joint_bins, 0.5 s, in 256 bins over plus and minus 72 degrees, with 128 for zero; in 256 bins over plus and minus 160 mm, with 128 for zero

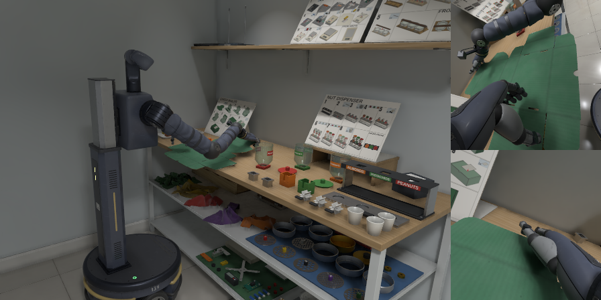R joints 50 11 -36 66 18 -53 43, 761 -90 799, 27 29 -92, 96 -12 25, 0, tips 65 95 80, 23 80 105, 5 84 111, -13 78 106, -31 68 91. L joints 31 43 -35 138 59 -85 11, 377 105 838, -1 0 -100, -56 83 0, 78, tips 15 -1 125, 21 -93 125, 4 -93 125, -12 -93 122, -27 -92 108. Torso joints 581. Base. Camera -692 -1657 1354, 61 75 -26, 78 -62 2

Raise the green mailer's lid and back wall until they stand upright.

128 128 128 128 128 128 128 0 128 128 128 128 128 128 128 128 128 128 128 128 128 128 128 123 133 139 121 116 127 146 207 128 128 128 128 128 128 128 128 128 128 128 128 128 127 129 128 128 128 128
